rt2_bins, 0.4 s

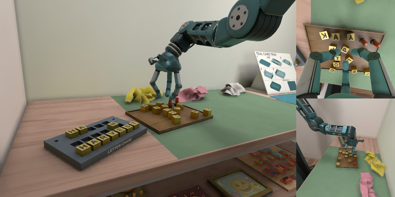R 523 -146 77, 0 0 -100, -55 -83 0, 35, tips 0 -26 152, 23 13 153, -22 13 152. Camera 109 419 248, 64 -72 -26, -73 -68 6

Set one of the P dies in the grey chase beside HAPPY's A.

0 128 128 112 128 128 128 194 128 128 128 128 128 128 128 128 128
